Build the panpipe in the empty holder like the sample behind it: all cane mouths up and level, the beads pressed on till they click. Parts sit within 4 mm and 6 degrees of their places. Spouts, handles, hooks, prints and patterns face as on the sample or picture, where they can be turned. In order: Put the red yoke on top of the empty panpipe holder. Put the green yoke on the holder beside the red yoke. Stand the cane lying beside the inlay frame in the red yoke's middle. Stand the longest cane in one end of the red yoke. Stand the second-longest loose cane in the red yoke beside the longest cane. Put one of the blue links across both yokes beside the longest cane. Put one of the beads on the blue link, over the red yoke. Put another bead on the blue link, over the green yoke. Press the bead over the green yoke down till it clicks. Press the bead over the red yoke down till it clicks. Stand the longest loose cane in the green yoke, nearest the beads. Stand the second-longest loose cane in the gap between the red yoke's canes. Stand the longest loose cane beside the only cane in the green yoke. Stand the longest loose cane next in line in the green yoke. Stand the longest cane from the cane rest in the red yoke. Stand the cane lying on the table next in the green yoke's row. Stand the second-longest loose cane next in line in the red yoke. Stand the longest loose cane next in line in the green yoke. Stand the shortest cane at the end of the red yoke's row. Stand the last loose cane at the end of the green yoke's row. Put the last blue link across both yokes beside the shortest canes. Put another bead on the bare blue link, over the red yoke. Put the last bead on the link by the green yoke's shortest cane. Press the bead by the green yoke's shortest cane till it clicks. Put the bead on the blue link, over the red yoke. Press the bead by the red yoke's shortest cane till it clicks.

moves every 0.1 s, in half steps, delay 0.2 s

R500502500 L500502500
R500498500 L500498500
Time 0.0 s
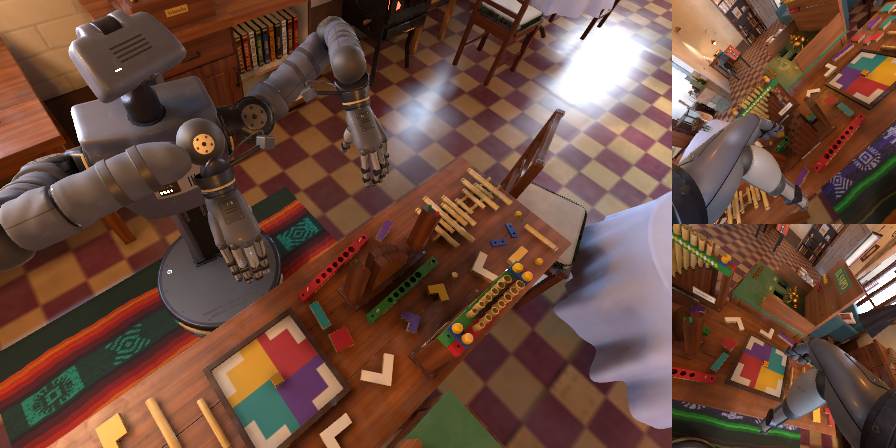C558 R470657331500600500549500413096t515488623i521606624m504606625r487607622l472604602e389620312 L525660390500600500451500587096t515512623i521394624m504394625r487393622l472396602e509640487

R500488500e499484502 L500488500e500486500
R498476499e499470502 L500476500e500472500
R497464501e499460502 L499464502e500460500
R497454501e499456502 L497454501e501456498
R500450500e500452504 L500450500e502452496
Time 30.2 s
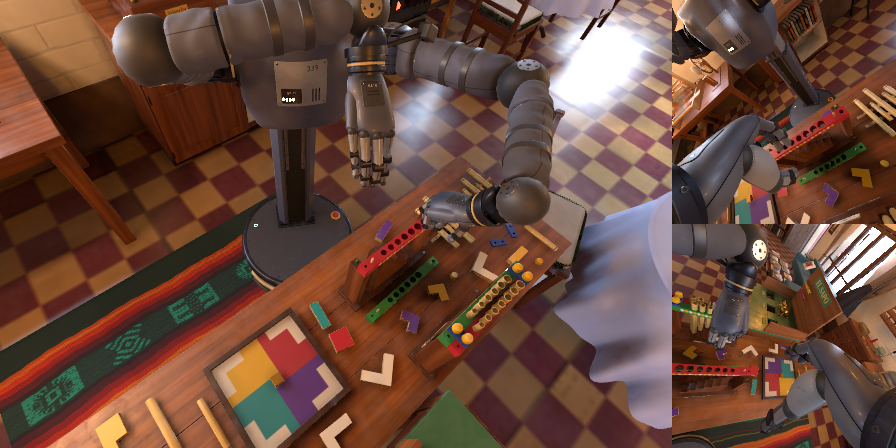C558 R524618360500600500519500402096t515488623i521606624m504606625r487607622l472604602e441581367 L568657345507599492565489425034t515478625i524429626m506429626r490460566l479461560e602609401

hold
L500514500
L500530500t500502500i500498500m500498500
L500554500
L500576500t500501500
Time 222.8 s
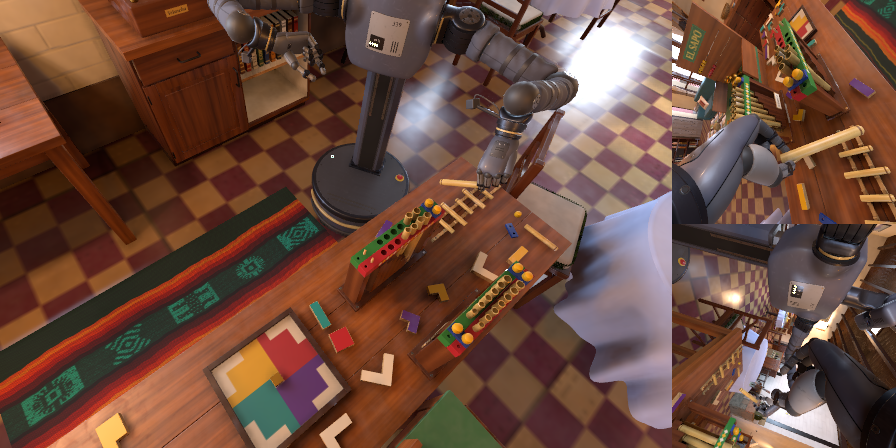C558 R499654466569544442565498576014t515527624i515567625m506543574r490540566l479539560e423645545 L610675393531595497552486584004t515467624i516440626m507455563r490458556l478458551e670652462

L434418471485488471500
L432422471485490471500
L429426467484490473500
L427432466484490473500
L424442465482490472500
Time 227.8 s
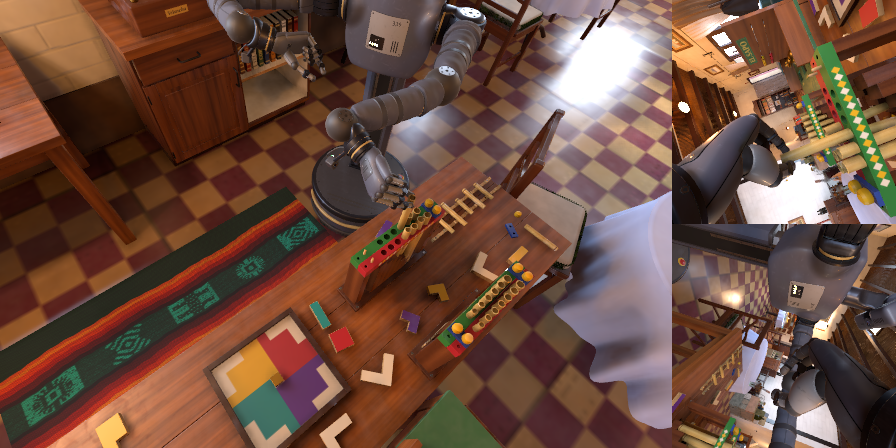C558 R499654466569544442565498576014t515527624i515567625m506543574r490540566l479539560e423645545 L552660365592536482518503598004t515467624i516440626m507455563r490457556l478458551e578642443

L502580501e497534501
L500564500
L500548500501500503500t501491498i501509497
L500528500t500497499i500503499
L500512500t500501500i500499500
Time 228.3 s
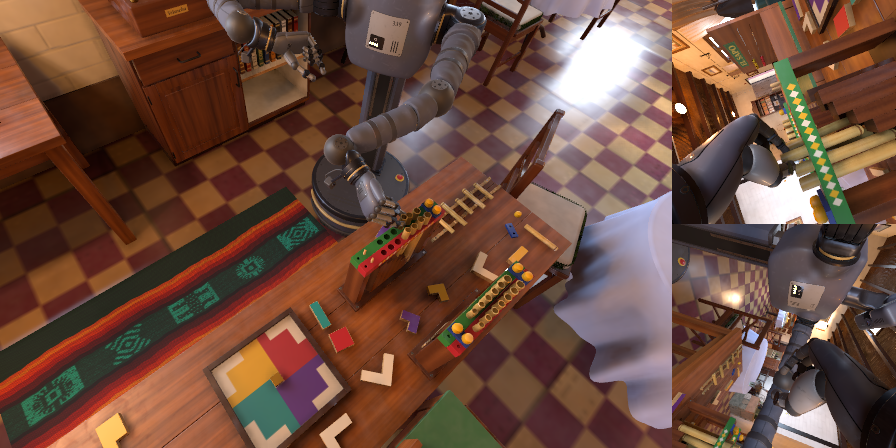C558 R499654466569544442565498576014t515527624i515567625m506543574r490540566l479539560e423644545 L552679365592536482518503598004t515467624i516440626m507455563r490457556l478458551e578651443

Lt500502500i500498500
Lt501503500i500497500
Lt501503500i500497500
Lt500502500m500500502r500501501l500501501
Lr500502504l501503503
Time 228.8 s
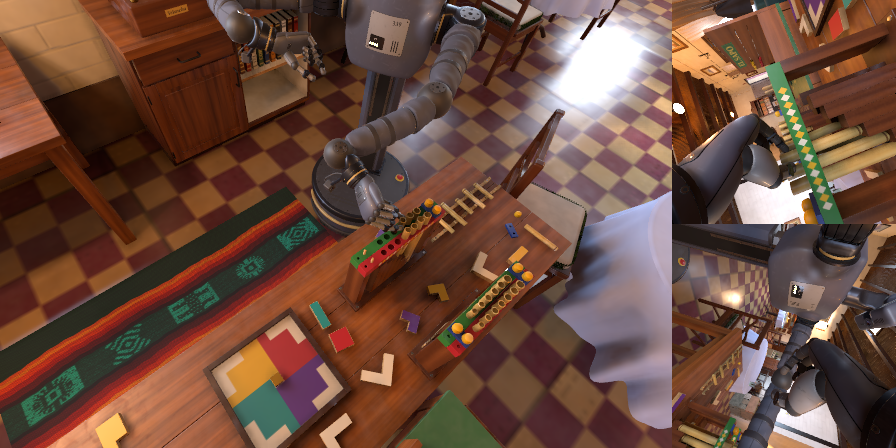C558 R499654466569544442565498576014t515527624i515567625m506543574r490540566l479539560e423644545 L552682365591536482518503598008t515470624i515437626m507455563r490457556l478458551e578653443

L502494501m500501507l500501504
L502486501m500501504r500501507l500501503
L500474500m500502505l500501505
L500466500m500501504r500500504l501501504
L500470500r500500502l501500504
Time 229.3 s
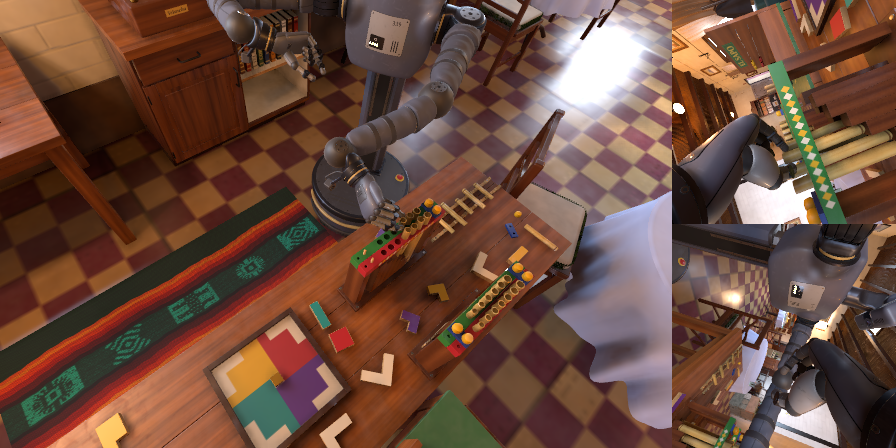C558 R499654466569544442565498576014t515527624i515567625m506543574r490540566l479539560e423644545 L553680365591536482518503598010t515471624i515435626m507457569r490460562l478460555e578653443

L502480501
L500490500m499499502
Lr500500501
hold
hold
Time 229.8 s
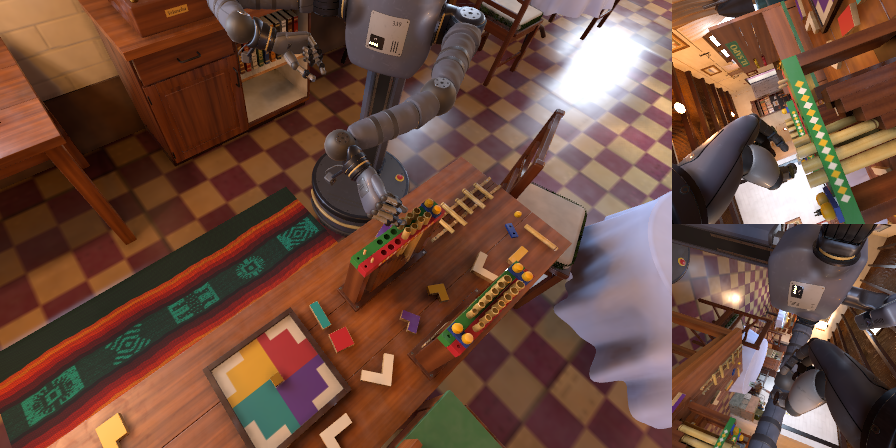C558 R499654466569544442565498576014t515527624i515567625m506543574r490540566l479539560e423644545 L553675365591536482518503598010t515471624i515435626m506457573r490460565l479461560e579649443

R500490500 L501492512501500503500
R500476500 L501484527504502511500
R502456501 L505472546506502520500
R504440502 L506462567507504528500
R502430501 L509454581509504533500
R500432500e502486492 L507448589512504536500e572466487
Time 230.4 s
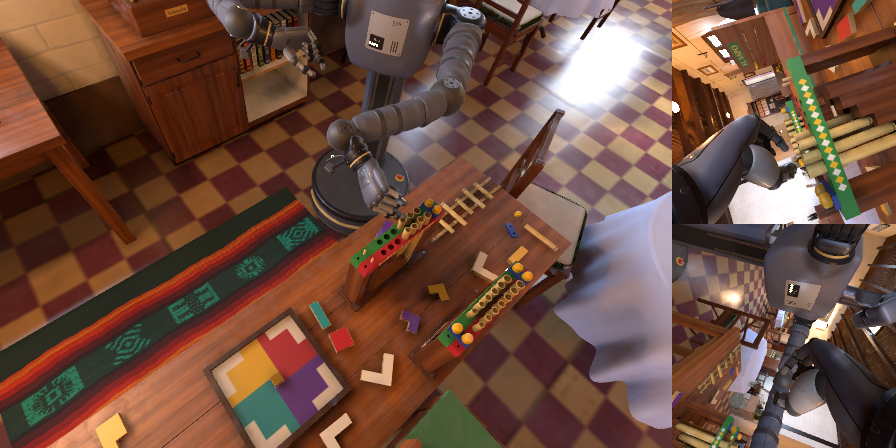C558 R499649466569544442565498576014t515527624i515567625m506543574r490540566l479539560e423643544 L552672371588544482519502598010t515471624i516435626m506457574r490460566l479461560e586647440

R502448501e504480491 L506446591513504539500e571432494
R500468500 L508448592513504539500e570414502
R499484502 L509450595513502539500e565422508
L507450594513504539500e561440511
L506450591513504539500e559448514
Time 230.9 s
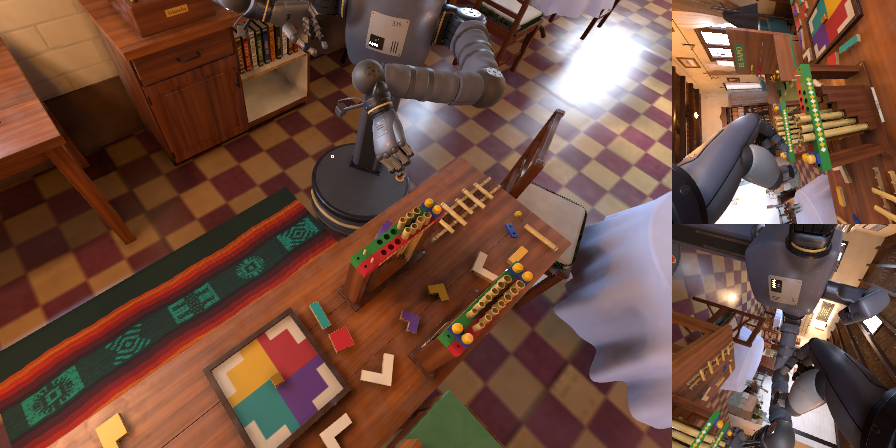C558 R499635466569544442565498576014t515527624i515567625m506543574r490540566l479539560e424638541 L554660393568571483524500597010t515471624i516435626m506457574r490460566l479461560e606634437

L507450589514504537500e561442522
L509450590514504537500e562436529
L508450592513504539500e565436535
R502500501 L508452592513504539500e569438541
L509452590513504539500e568442547
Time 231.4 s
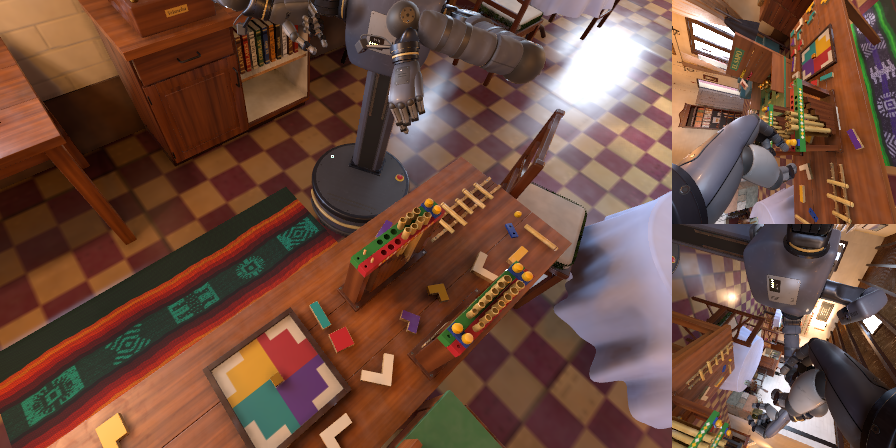C558 R499634466569544442565498576014t515527624i515567625m506543574r490540566l479539560e424638541 L555648418539591489529499596010t515471624i516435626m506457574r490460566l479461560e622619442

L507456585512504536500e563456545
L505460575512504532500e551478533
L503470554511504525500
L502482534508502517500
L500492515
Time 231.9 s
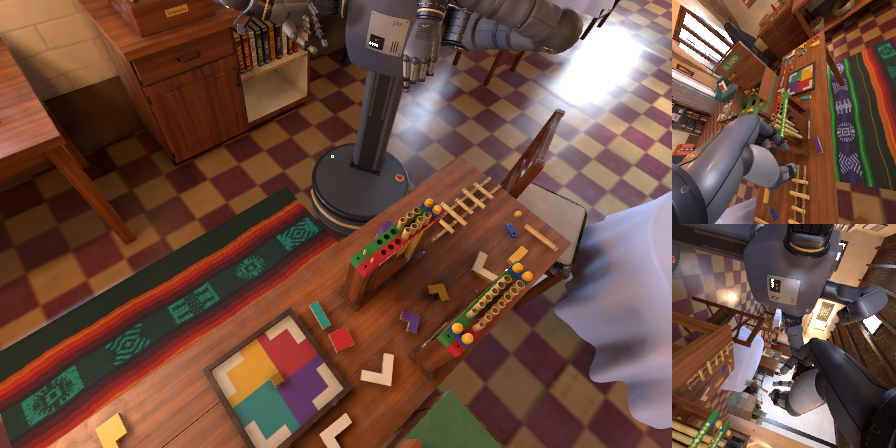C558 R499634466569544442565498576014t515527624i515567625m506543574r490540566l479539560e424638541 L556636441508600497533500594010t515471624i516435626m506457574r490460566l479461560e639606452

hold
L500500500500500500500
L500500500
hold
B501500495
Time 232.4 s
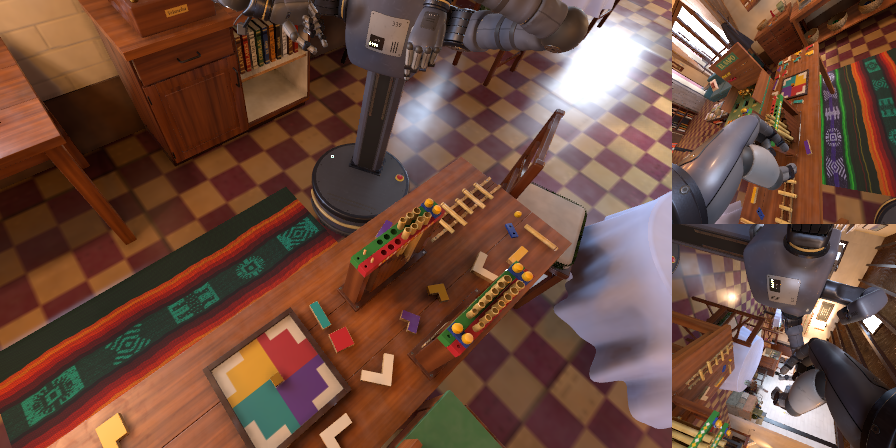C558 R499634466569544442565498576014t515527624i515567625m506543574r490540566l479539560e424638541 L556634445500600500534500594010t515471624i516435626m506457574r490460566l479461560e642607453

B502500485
B503500472
B503500461
R496500503 B505500451
L497500501 B506500443
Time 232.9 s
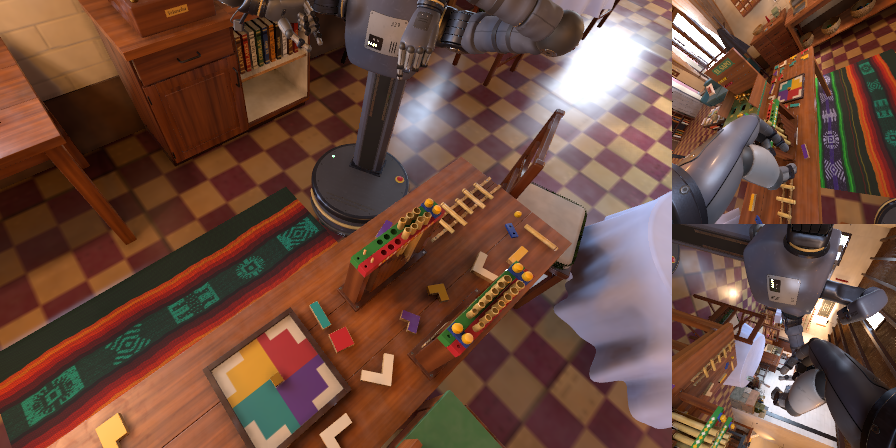C558 R495634469565544439569498572014t515527624i515567625m506543574r490540566l479539560e424638546 L550634445500600500539500592010t515471624i516435626m506457574r490460566l479461560e637607450

L497500501 B507500435
R497500501 B507499429
B508499424
B508499421
B508499420
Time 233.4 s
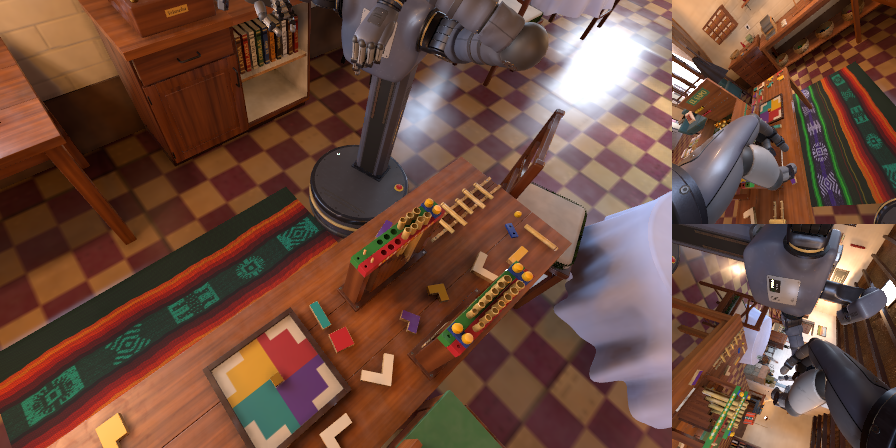C558 R475634484549544425584498554014t515527624i515567625m506543574r490540566l479539560e424638574 L523634448500600500559500581010t515471624i516435626m506457574r490460566l479461560e611607433

B508499420
B508499421
B508499424
B507499429
B507499436
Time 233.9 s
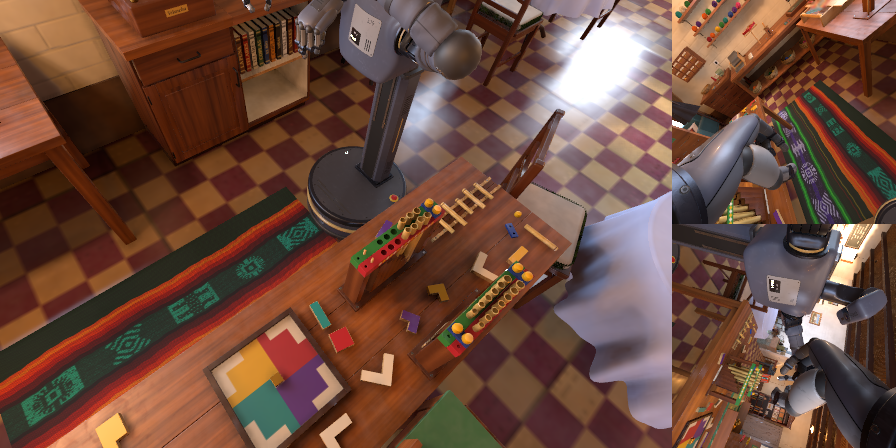C558 R456634510525544414596498527014t515527624i515567625m506543574r490540566l479539560e433638610 L492634461500600500580500560010t515471624i516435626m506457574r490460566l479461560e572607421

B506499444
B506500451
B505500461
R513500468 B504500472
L513506467 B502500485
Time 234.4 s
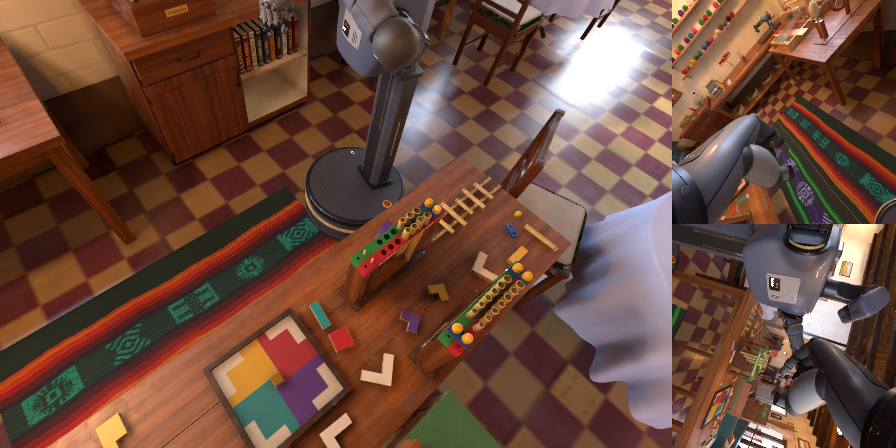C558 R446634535507543410600497506014t515527624i515567625m506543574r490540566l479539560e447637634 L471633480501600498591500541010t515471624i516435626m506457574r490460566l479461560e542608418

R508500482 B501500496
B507500504
B519500509
B534500516
B545501523
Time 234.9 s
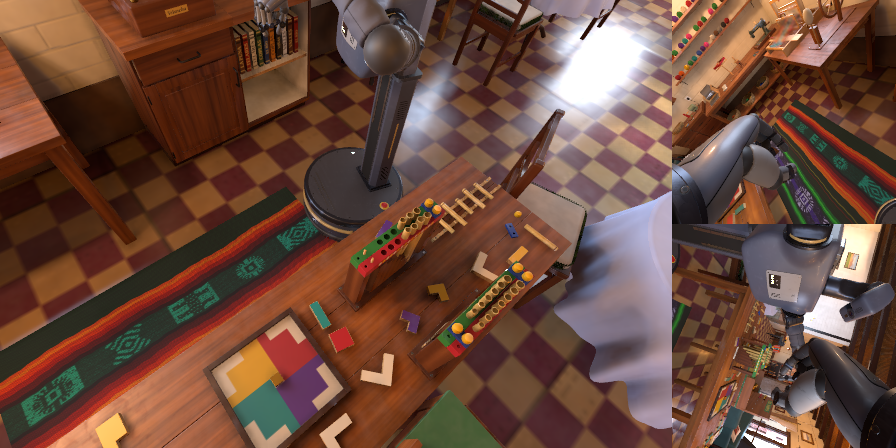C558 R446633534503544410600499503014t515527624i515567625m506543574r490540566l479539560e449637637 L469633478499600500592501538010t515471624i516435626m506457574r490460566l479461560e535609417

L486510487 B554501527
B561502529
B565502530
L467506513 B565502529
B562501526
